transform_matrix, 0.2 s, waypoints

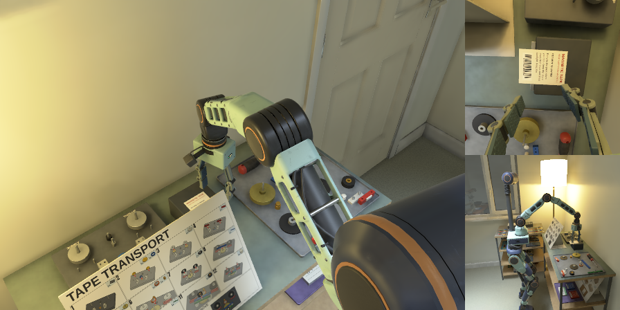R 605 -113 121, 1 0 -100, 95 30 1, 74. Base. Camera -60 388 1056, 55 -46 -70, -65 -76 0
matrix: -0.299 0.954 0.007 0.605 0.954 0.299 -0.004 -0.113 -0.006 0.005 -1.000 0.121; gripper: 0.074
base: 0.000 0.000 0.000

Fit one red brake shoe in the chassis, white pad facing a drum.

matrix: -0.146 0.989 0.007 0.585 0.989 0.146 -0.004 -0.137 -0.005 0.006 -1.000 0.121
